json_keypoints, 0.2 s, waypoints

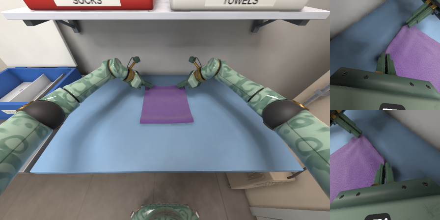R 724 -84 835, 32 66 -68, 90 -44 0, 5. L 720 87 837, 32 -66 -68, -90 -44 0, 4. Base. Head 0 50. Camera 206 0 1230, 64 0 -77, 0 -100 0
{"right": {"points": [685.6, -163.1, 916.7, 712.6, -78.4, 835.2, 735.1, -89.3, 835.1]}, "left": {"points": [681.4, 165.8, 918.5, 709.5, 81.5, 837.0, 730.7, 91.9, 837.0]}, "base": [0.0, 0.0, 0.000], "head": [-0.001, 0.873]}

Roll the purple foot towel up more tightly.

{"right": {"points": [691.5, -162.8, 912.4, 727.4, -79.8, 833.0, 745.2, -88.8, 834.1]}, "left": {"points": [687.7, 165.2, 914.7, 723.3, 81.9, 835.3, 742.0, 91.4, 836.5]}, "base": [0.1, 0.0, 0.000]}
